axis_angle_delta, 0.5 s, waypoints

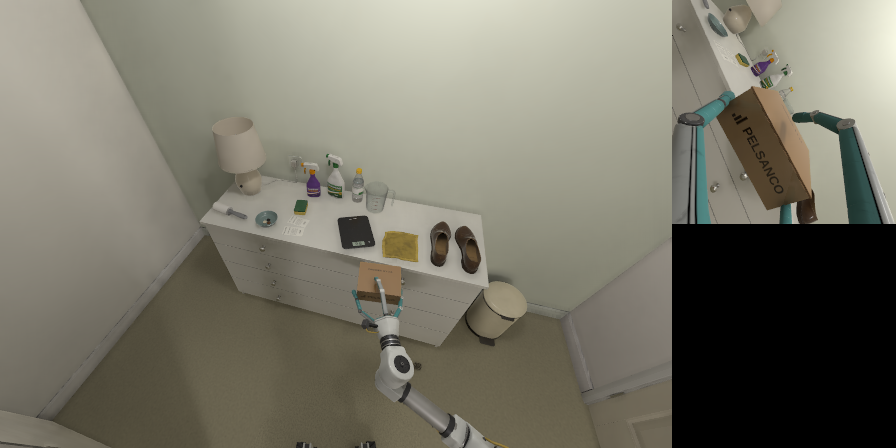R 612 -149 139, 99 9 -8, 12 -86 50, 132, tips 0 -89 201, 19 10 199, -90 56 195. Base. Head 0 46. Camera 92 -9 999, 69 0 -72, 0 -100 0

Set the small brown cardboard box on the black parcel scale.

position: -0.4 0.3 0.1; rotation: -0.64 -0.77 0.03 0.3; gripper: 11.7; thumb: 0.0 1.2 0.3; index: 0.0 0.1 0.0; middle: 1.3 -1.4 0.7
base: 10.4 -6.2 -1.3
head: -0.1 0.0
